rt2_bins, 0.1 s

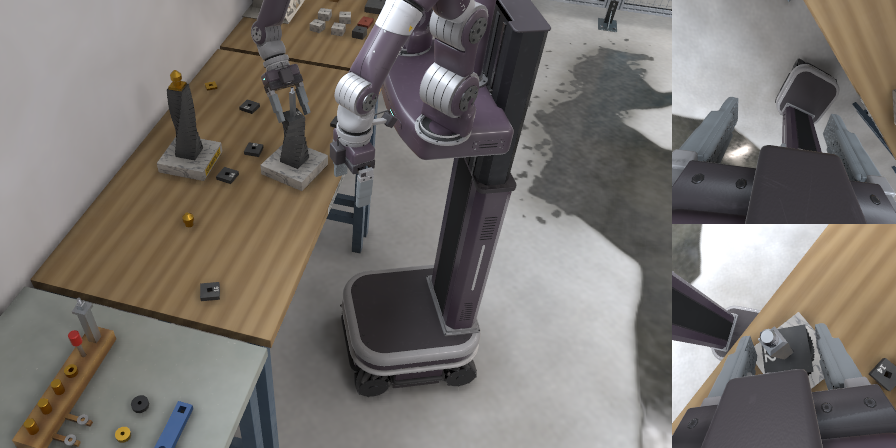R 384 -84 198, -24 63 -74, 93 36 1, 65. L 302 358 322, 1 0 -100, 29 -96 0, 94. Base. Camera 496 1361 1224, -11 -70 -71, -99 14 2

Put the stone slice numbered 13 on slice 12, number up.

0 131 120 132 128 128 128 78 128 128 128 128 128 128 0 128 128 128
